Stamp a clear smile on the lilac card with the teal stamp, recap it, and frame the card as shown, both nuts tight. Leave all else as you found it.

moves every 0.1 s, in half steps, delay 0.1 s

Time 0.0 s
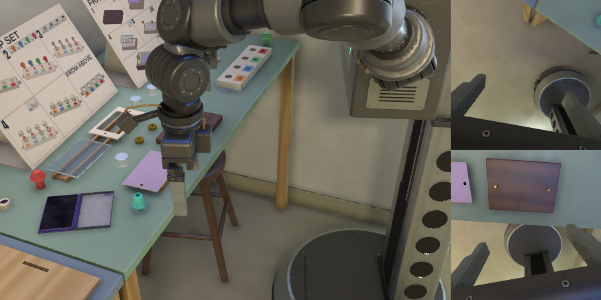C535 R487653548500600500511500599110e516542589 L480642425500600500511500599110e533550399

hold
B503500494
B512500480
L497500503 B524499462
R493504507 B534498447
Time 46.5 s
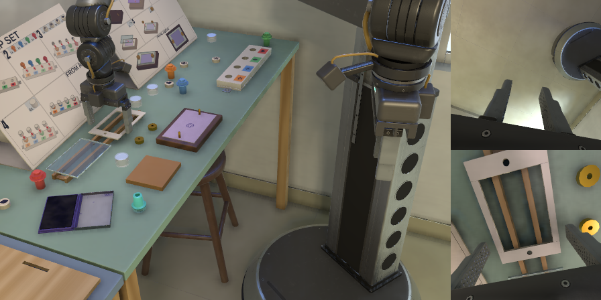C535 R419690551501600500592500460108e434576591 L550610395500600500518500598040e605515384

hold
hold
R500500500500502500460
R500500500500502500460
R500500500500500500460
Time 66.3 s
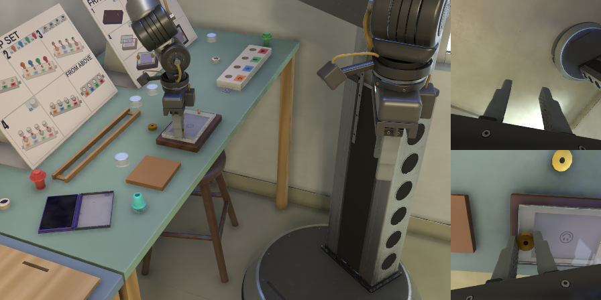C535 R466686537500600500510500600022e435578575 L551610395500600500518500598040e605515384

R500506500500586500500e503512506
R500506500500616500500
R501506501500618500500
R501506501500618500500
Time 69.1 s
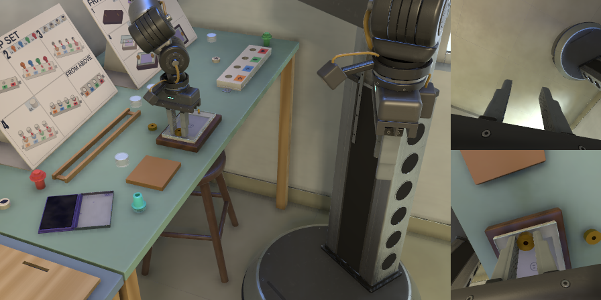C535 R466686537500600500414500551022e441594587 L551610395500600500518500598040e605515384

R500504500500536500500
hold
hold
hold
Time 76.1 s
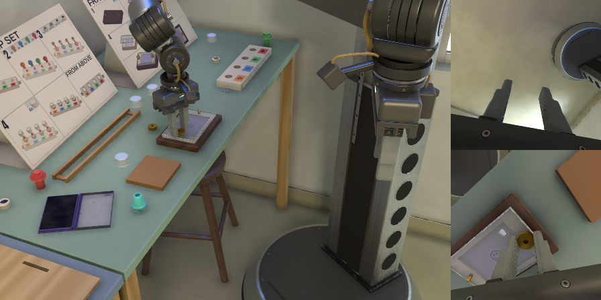C535 R466686537500600500420500441022e439592586 L551610395500600500518500598040e605515384

R500504500500618500500e505512506
R500504500500618500500
R500504500500618500500e499498499
R500504500500618500500
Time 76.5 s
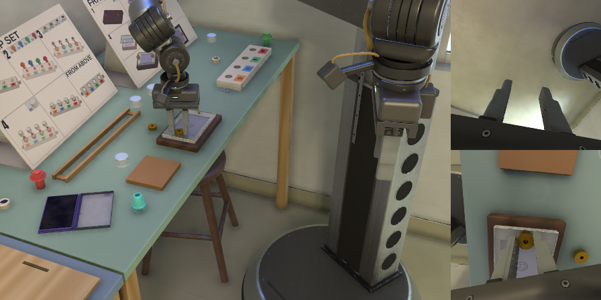C535 R466686537500600500401500515022e441595587 L551610395500600500518500598040e605515384

R500504500500618500500e501500499
R499504499500596500500
R499504499500554500500
hold
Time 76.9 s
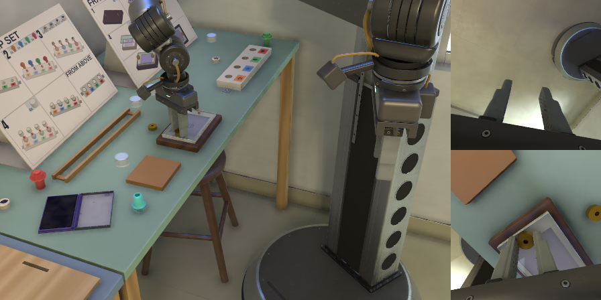C535 R466686537500600500434500575022e441594587 L551610395500600500518500598040e605515384

hold
hold
R500504500500500500511
hold
hold
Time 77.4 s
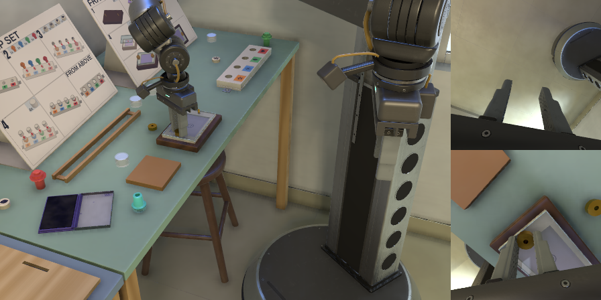C535 R466686537500600500436500577022e441595588 L551610395500600500518500598040e605515384

hold
R500498500500476500500
R500496500500434500500
R500496500500398500500
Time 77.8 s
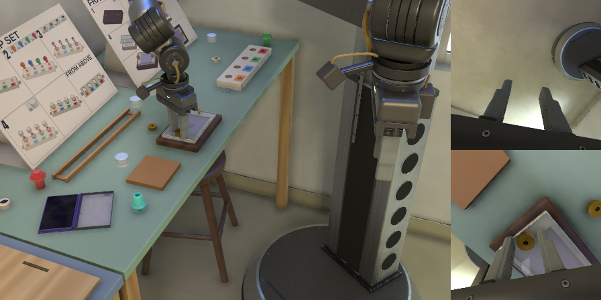C535 R466686537500600500433500575033e441595588 L550610395500600500518500598040e605515384

R500498500500384500500e490484493
R500500500500382500500
R500500500500382500500
R500498500500382500500
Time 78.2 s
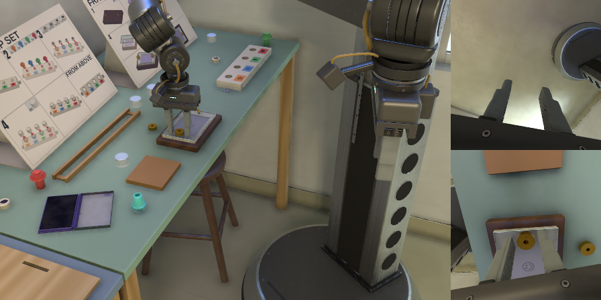C535 R466686537500600500401500513033e440592586 L550610395500600500518500598040e605515384

R500500500500382500500e492484491
R500500500500384500500
R499500501500382500500
R500500500500382500500
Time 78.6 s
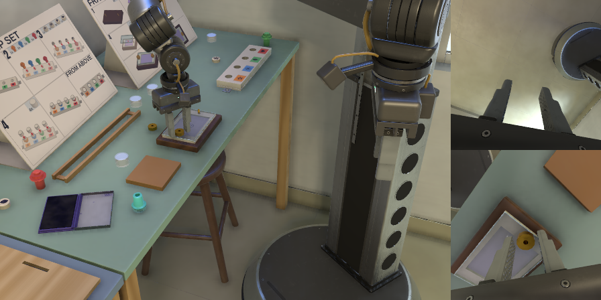C535 R466686537500600500421500439033e438590584 L550610395500600500518500598040e605515384

R500500500500382500500e493484490
R500500500500382500500
R500500500500382500500
R500500500500382500500
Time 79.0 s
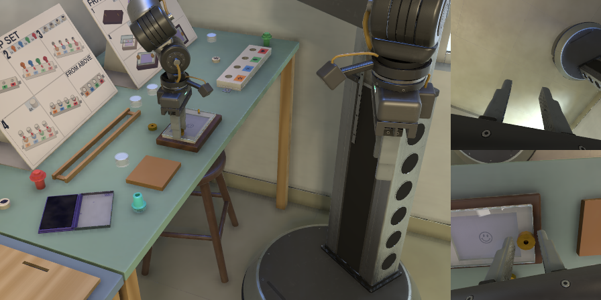C535 R466686537500600500487500401033e437587582 L550610395500600500518500598040e605515384

R500500500500382500500e493482487
R500500503500382500500
R500498500500384500500
R500498500501382499500
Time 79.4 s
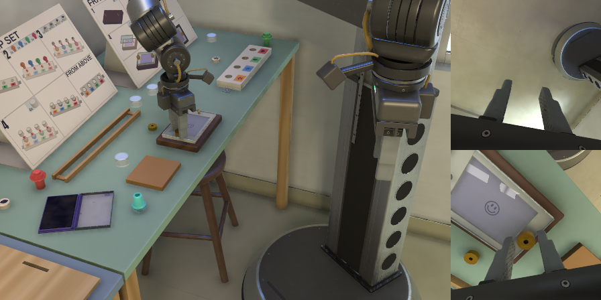C535 R466686537499600500561500421033e436584580 L550610395500600500518500598040e605515384

R501498499500382500500
R500500500499382499500e495480486
R501500501499382499500
R497500500500382500500
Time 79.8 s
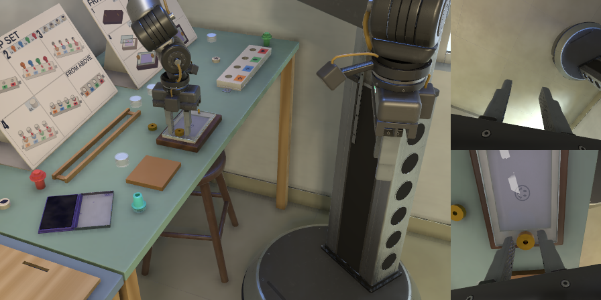C535 R467686537500600500599500487033e436582578 L550610395500600500518500598040e605515384

R501500501500382500500
R500500500500382500500e501502499
R501500501500382500500
R500500500500382500500
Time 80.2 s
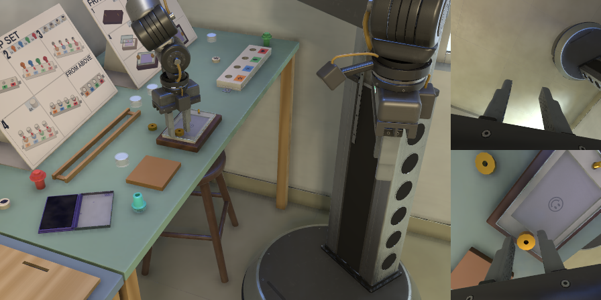C535 R466686537500600500579500561033e435579576 L550610395500600500518500598040e605515384

R500500500500382500500
R500500500500406500500
R500500500501448499500
hold
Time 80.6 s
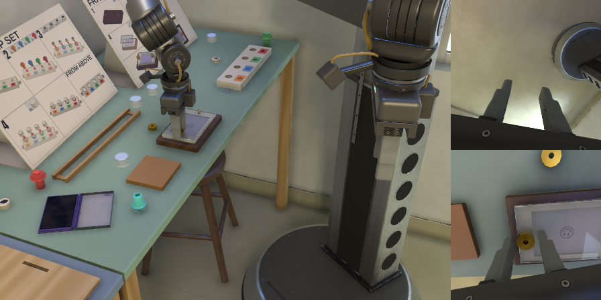C535 R466686537500600500517500599033e435578575 L550610395500600500518500598040e605515384

R500500500500498500500
hold
hold
R500500500500500500467
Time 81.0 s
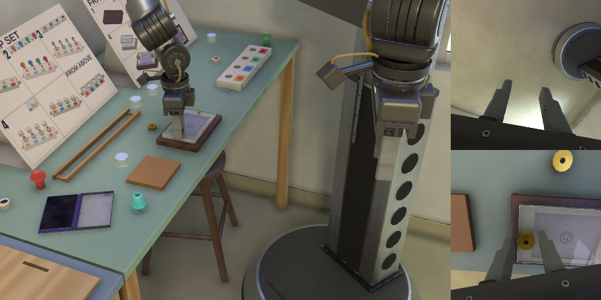C535 R466686537500600500509500600033e435578574 L550610395500600500518500598040e605515384

hold
hold
hold
R500500500500508500500
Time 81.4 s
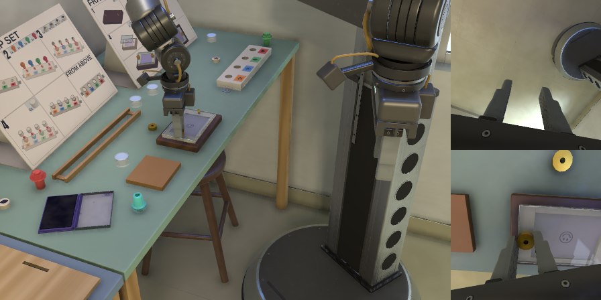C535 R466686537500600500509500600022e435578574 L550610395500600500518500598040e605515384

R500500500500544500500
R500502500500586500500
R500504500500610500500
R500504500500616500500
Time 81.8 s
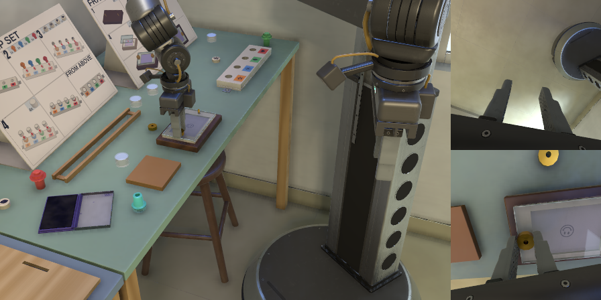C535 R466686537500600500535500594022e435579576 L550610395500600500518500598040e605515384

R500504500500618500500e504516513
R500504500500618500500
R500504500500618500500
R500504500500620500500
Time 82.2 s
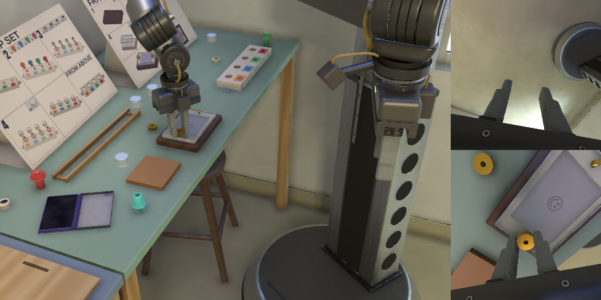C535 R466686537500600500590500543022e436582578 L551610395500600500518500598040e605515384

R500504500500618500500
R500504500500618500500e505514509
R500504500500618500500
R500504500500618500500
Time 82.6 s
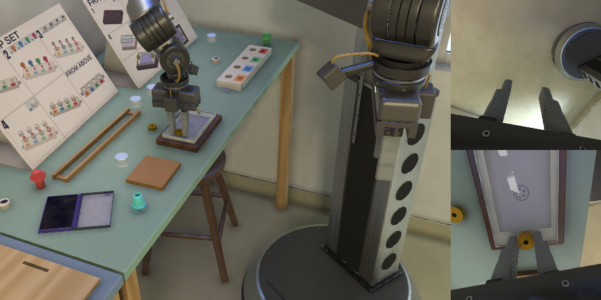C535 R466686537500600500594500466022e437585581 L550610395500600500518500598040e605515384

R500504500500620500500
R500504500500618500500
R500504500500618500500e505514506
R500504500500618500500
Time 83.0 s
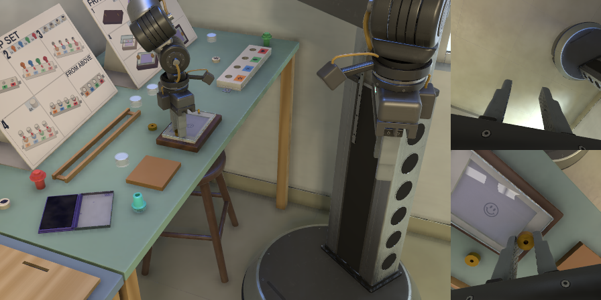C535 R466686537500600500542500409022e438588584 L550610395500600500518500598040e605515384

R500504500500618500500
R500504500500618500500
R500504500500618500500
R500504500500620500500e505512506
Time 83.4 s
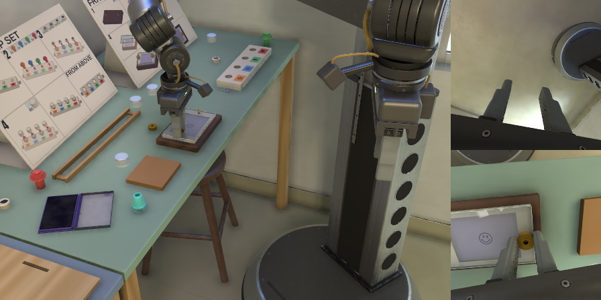C535 R466686537500600500466500406022e439591585 L550610395500600500518500598040e605515384

R500504500500618500500
R500504500500618500500
R500504500500618500500
R500504500500618500500
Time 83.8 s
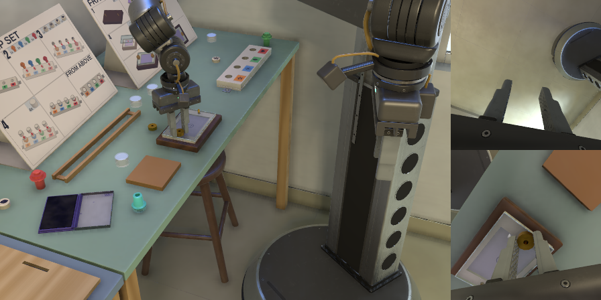C535 R466686537500600500409500458022e440593587 L551610395500600500518500598040e605515384

R500504500500620500500e505512506
R500504500500618500500e497496497
R500504500500618500500
R500502500500612500500e500498500
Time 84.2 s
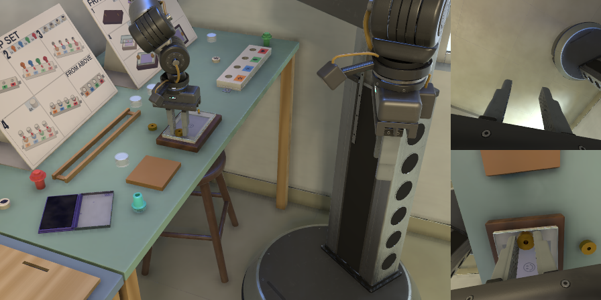C535 R466686537500600500406500534022e441595587 L551610395500600500518500598040e605515384

R500502500500574500500
R500502500500534500500
hold
hold
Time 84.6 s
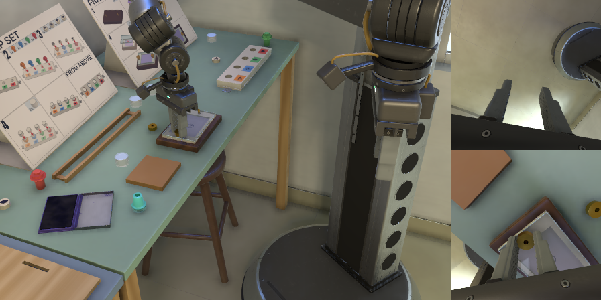C535 R466686537500600500436500577022e441595587 L550610395500600500518500598040e605515384

hold
R500502500500498500511
hold
hold
hold
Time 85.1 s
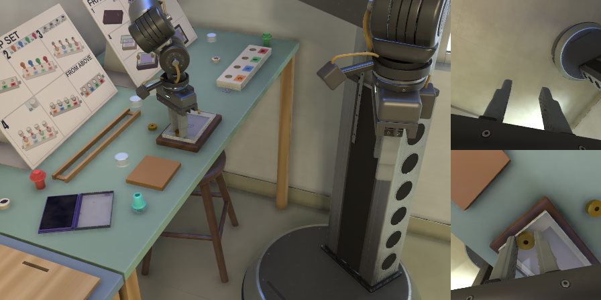C535 R466686537500600500436500577031e441595587 L550610395500600500518500598040e605515384

hold
hold
R501500501500476500500
R501498501500436500500
R500496500500400500500
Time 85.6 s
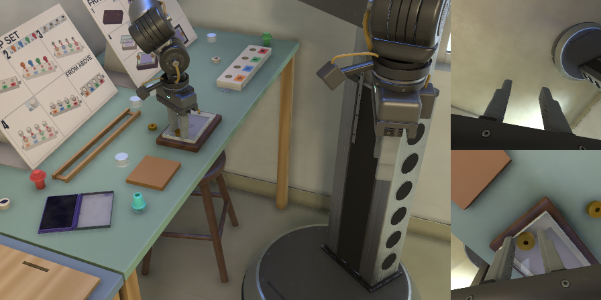C535 R466686537500600500433500574033e441595587 L550610395500600500518500598040e605515384

R500496500500384500500e492484491
R500500500500382500500
R500500500500382500500
R500500500500382500500
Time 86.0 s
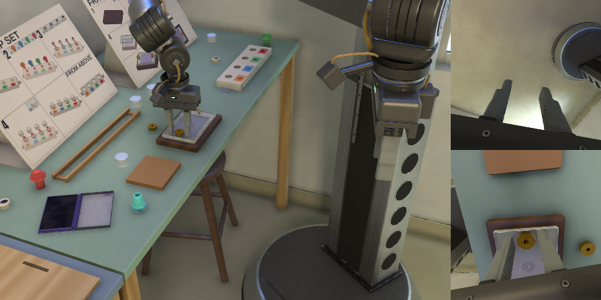C535 R466686537500600500401500513033e440592586 L550610395500600500518500598040e605515384

R500500500500382500500e492484491
R500500500500382500500
R500500500500382500500
R501500501501382499500
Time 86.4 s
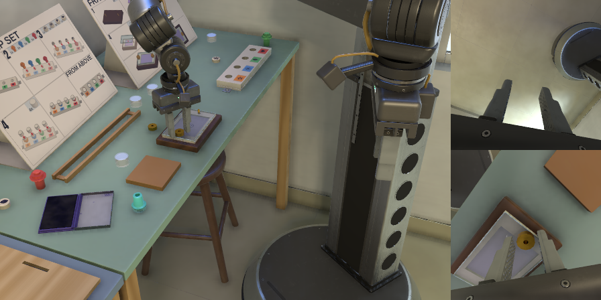C535 R466686537500600500421500439033e438590585 L550610395500600500518500598040e605515384

R500500500500382500500e493484487
R500498500500382500500
R500500500500382500500
R500500500500382500500
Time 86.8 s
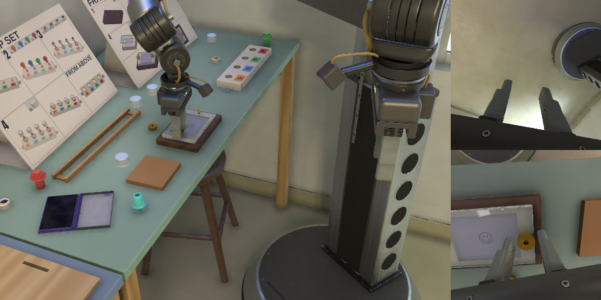C535 R466686537500600500487500401033e437587582 L550610395500600500518500598040e605515384

R500500500500382500500e495484488
R499500501500382500500
R500500500500382500500
R501500501500382500500
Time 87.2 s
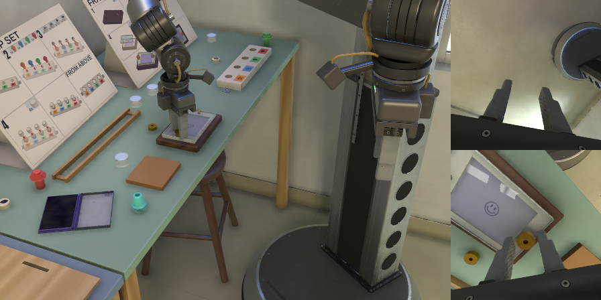C535 R466686537500600500561500421033e436584580 L550610395500600500518500598040e605515384

R500498500499382499500e495482488
R500498500500406500500
R500500500500448500500
hold
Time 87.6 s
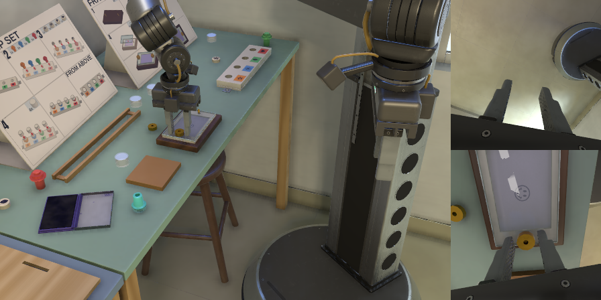C535 R466686537500600500599500483033e435582578 L550610395500600500518500598040e605515384

hold
hold
R500500500500500500467
hold
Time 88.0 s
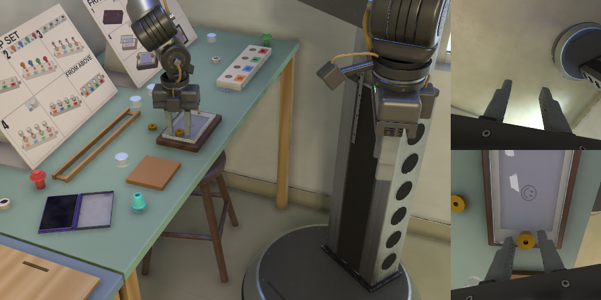C535 R466686537500600500600500491033e435582578 L550610395500600500518500598040e605515384

hold
hold
R500500500500524500500
R500502500500566500500
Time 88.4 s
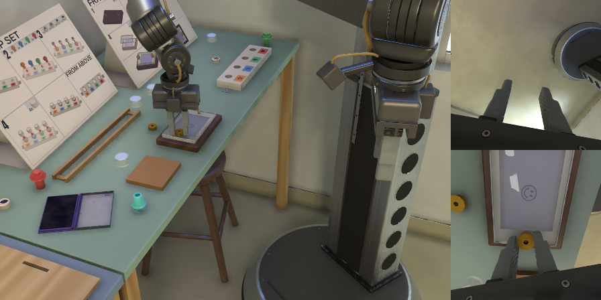C535 R466686537500600500600500490022e435582578 L550610395500600500518500598040e605515384

R500504500500602500500
R500506500500618500500e505516512
R500508500500622500500
R500510500500620500500
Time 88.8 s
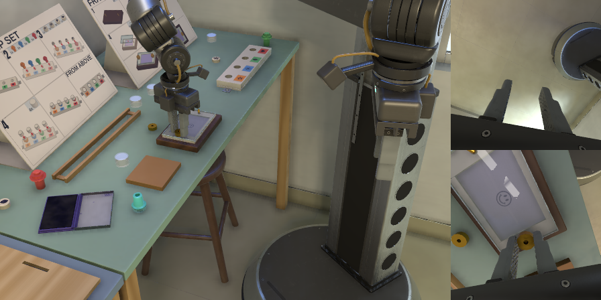C535 R466686537500600500573500432022e436584580 L551610395500600500518500598040e605515384

R500510500500620500500
R500512500500620500500
R500512500500620500500e507520510
R500512500500622500500e507518510
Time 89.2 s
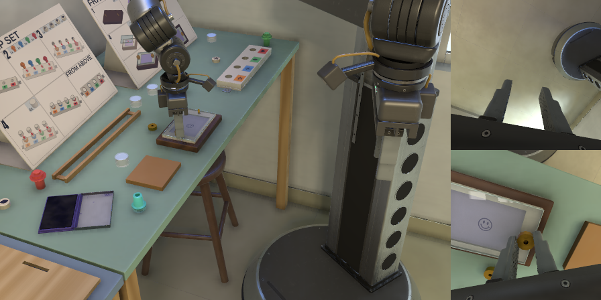C535 R466686537500600500503500400022e437587582 L551610395500600500518500598040e605515384

R499512501500620500500e507518510
R499512501500622500500e509522510
R499512501500622500500e509522510
R499512501500620500500e509522510
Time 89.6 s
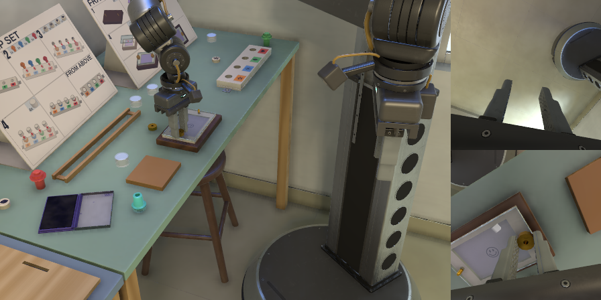C535 R466686537500600500430500428022e438589584 L551610395500600500518500598040e605515384

R499512501500620500500e509520510
R499512501500620500500e509520510
R499512501500600500500
R500512500500558500500
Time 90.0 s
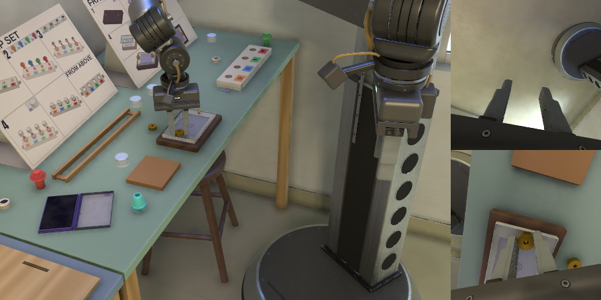C535 R466686537500600500400500497022e440592586 L551610395500600500518500598040e605515384

hold
hold
hold
R500512503500516500500
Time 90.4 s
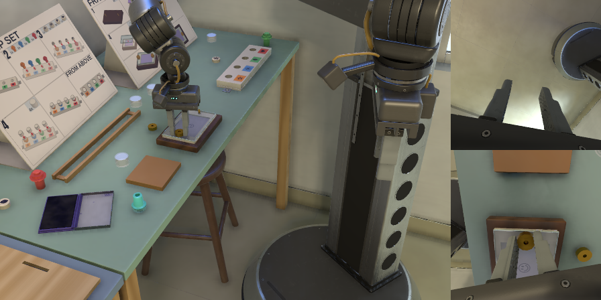C535 R466686537500600500401500512022e440593586 L551610395500600500518500598040e605515384

R500512503500528500500
R500512503501526499500
hold
hold
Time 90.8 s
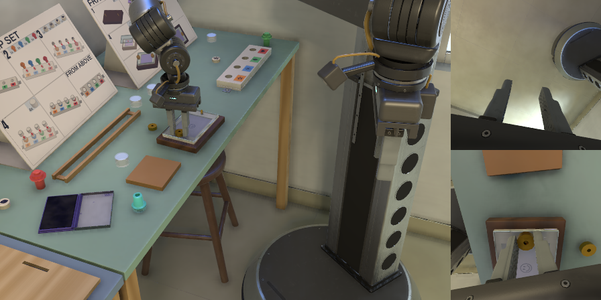C535 R466686537500600500403500524022e440594587 L551610395500600500518500598040e605515384

R500512503500504500500
hold
R500508503500504500519
R500502503
R499500501
R500494500
